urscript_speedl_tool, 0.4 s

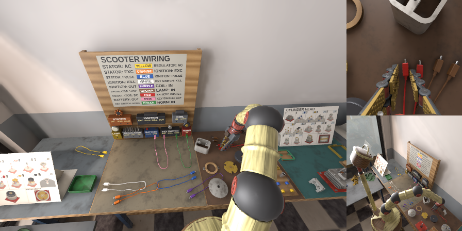R 375 840 618, -20 98 -4, -21 0 98, 23. Base. Camera 864, 0 65 76, 100 0 0

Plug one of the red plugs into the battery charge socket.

speedl(in_tool([0.000, 0.000, 0.003, 0.01, 0.00, 0.00]), a=5)
rq_move(254)
set_base([0.000, 0.000, 0.000])
